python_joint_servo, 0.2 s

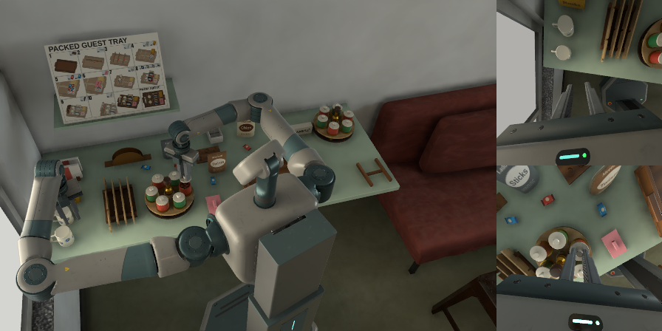R joints 90 10 -90 100 -90 91 -30, 535 57 135, 1 0 -100, -86 -50 0, 16. L joints 111 79 -97 108 98 -101 30, 484 521 239, 0 0 -100, 0 -100 0, 30. Torso joints 656. Base. Camera -576 509 1558, 54 -38 -75, -54 -84 4
right.servo_j([1.574, 0.176, -1.562, 1.749, -1.575, 1.580, -0.525])
right.gripper.move(0.016)
left.servo_j([1.939, 1.379, -1.694, 1.888, 1.709, -1.769, 0.521])
left.gripper.move(0.030)
torso.move(0.656)
base.move(0.000, 0.000, 0.000)

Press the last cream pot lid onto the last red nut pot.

right.servo_j([1.559, 0.176, -1.572, 1.749, -1.592, 1.568, -0.526])
right.gripper.move(0.008)
left.servo_j([1.939, 1.379, -1.694, 1.886, 1.709, -1.769, 0.520])
